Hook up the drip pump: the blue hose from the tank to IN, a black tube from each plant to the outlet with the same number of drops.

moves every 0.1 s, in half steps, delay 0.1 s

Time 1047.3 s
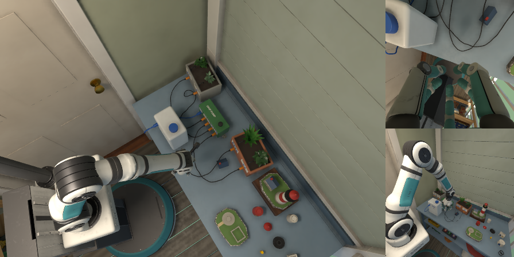C571 R474803312491599515491514401035t500474647i524492647m515521647r485521647l476492647e420663276

hold
hold
hold
hold
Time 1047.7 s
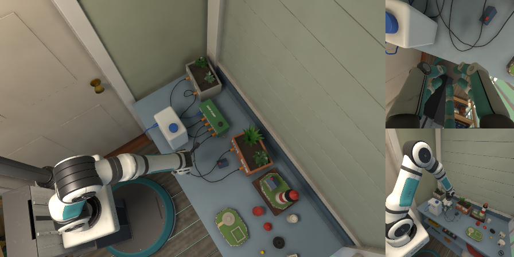C571 R474803312491599515491514401035t500474647i524492647m515521647r485521647l476492647e420663276

done
